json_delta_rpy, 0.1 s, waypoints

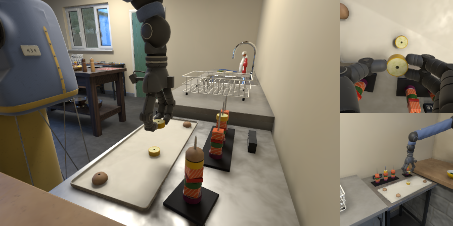R 757 -189 120, 1 1 -100, 13 99 1, 31, tips 0 -28 158, 15 25 160, -15 26 160. Camera 917 -664 340, -24 91 -34, 97 25 1

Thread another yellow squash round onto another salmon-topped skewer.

{"arm": {"position": {"x": 48.3, "y": 11.8, "z": 23.4}, "rotation": {"roll": -0.2, "pitch": 0.4, "yaw": 0.0}, "grip": 0.11, "thumb": {"thumb_x": 0.0, "thumb_y": 2.9, "thumb_z": -1.1}, "index": {"index_x": 0.0, "index_y": -2.6, "index_z": -0.9}, "middle": {"middle_x": 0.0, "middle_y": -2.6, "middle_z": -0.9}}}
